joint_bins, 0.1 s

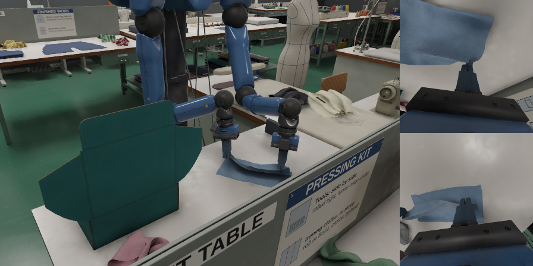R joints -30 -4 121 -8 -106 -95, 398 -65 88, 21 -2 -98, -83 -54 -17, 1. L joints -15 21 88 8 -98 -41, 575 52 88, 14 -18 -97, 85 53 3, 1. Torso joints 698. Base. Camera 1158 -790 724, -70 54 -46, 60 80 3

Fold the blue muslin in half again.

117 126 135 122 128 135 0 135 121 144 136 125 124 0 128 128 128 128
